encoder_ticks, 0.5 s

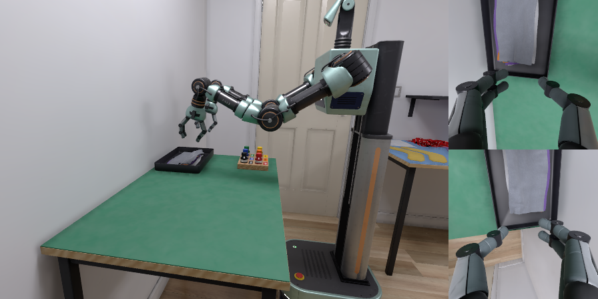R joints 51 -9 65 1 -100 5, 698 -133 167, 26 14 -95, 96 1 27, 50, tips 0 -34 145, 12 33 147, -12 33 146. L joints 50 -9 68 1 -101 5, 688 133 167, 26 -14 -96, -97 1 -26, 49, tips 0 34 145, 12 -33 146, -12 -33 146. Torso joints 668. Base. Camera 350 1187 386, 17 -96 -24, -98 -18 2
2630,1951,2783,2062,915,2103,50,0,-34,145,12,33,147,-12,33,146,2612,1947,2816,2055,895,2102,49,0,34,145,12,-33,146,-12,-33,146,668,0,0,2048

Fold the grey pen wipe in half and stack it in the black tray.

2583,1962,2896,2069,876,2092,108,0,-66,145,12,66,147,-12,63,147,2569,1956,2921,2055,865,2088,108,0,68,145,12,-63,147,-12,-63,147,669,0,0,2048
